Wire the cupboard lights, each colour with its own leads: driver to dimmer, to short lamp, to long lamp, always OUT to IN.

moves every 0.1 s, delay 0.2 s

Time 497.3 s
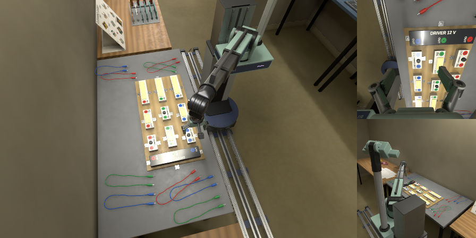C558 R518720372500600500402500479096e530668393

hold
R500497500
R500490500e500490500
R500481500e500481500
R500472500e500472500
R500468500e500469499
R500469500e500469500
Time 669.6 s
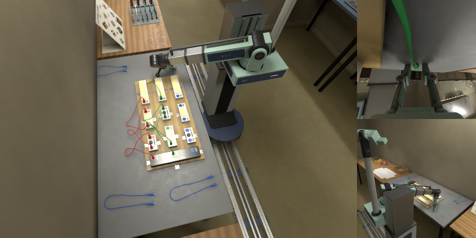C558 R489766533551572547432500573024e484719504

hold
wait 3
R495491491498501503500
R487481482497502506500
R476470468495504511500
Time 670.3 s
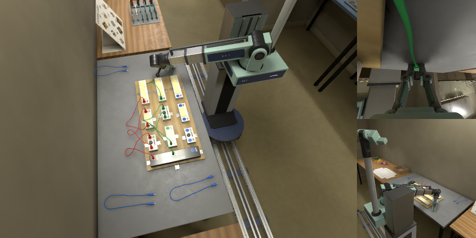C558 R489766532551572547432500573012e484718504

R468464457494505514500
R464463448492506516500
R463462443492506517500
R463463440491506518500
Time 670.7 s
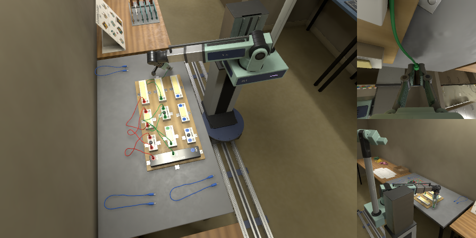C558 R479754519541582539436495577012e481706497

R465464439491506518500
R467465437491507518500
R469466435491507517500
R471467433491506517500
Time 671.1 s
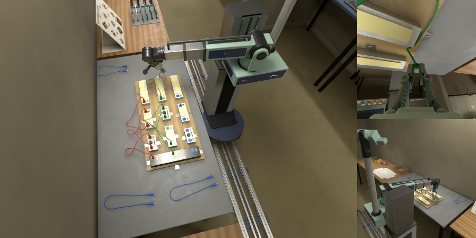C558 R468743500526592529443490582012e478691486

R474467432491506517500
R478468431491506518500
R482468430491506518500
R486470428491506518500
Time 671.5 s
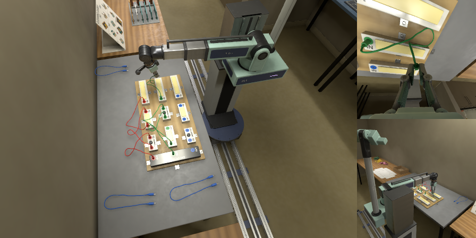C558 R460734482512597521450488586012e478680473

R490471427491506518500
R496473426491506518500
R501475425491506518500
R508478425491506517500
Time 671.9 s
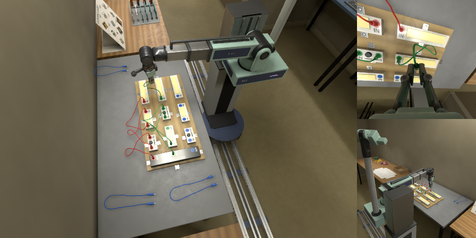C558 R456725459494599512458486590012e483671458

R515481425490506517500
R524485427490506517500
R531490430491506517500
R539497434491506517500
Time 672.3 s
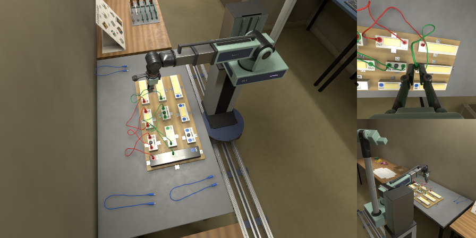C558 R459718436476597504467488594012e495667443

R546504439491506517500
R552512446491506517500
R556520452491505517500
R557530460492505517500
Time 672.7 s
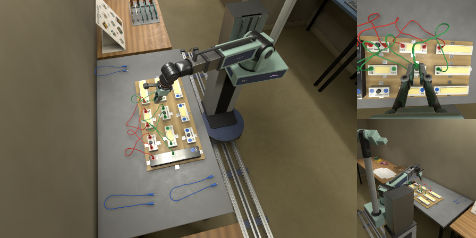C558 R474719414456590498476491597012e516670430

R555539467491505517500
R550549475491505517500
R543555482491505516500
R532555488493505514500
